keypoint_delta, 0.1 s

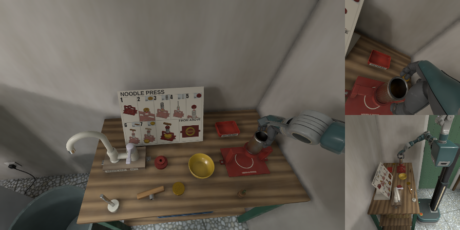R 362 520 349, -1 100 -1, 22 1 98, 67, tips 15 5 124, 23 87 126, 6 87 126, -10 41 64, -22 39 57. Base. Camera 1542, 0 75 66, 100 0 0

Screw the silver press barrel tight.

R507475506514500501485500496t500500500i500500500m500500500r500500501l501500502 B500500500
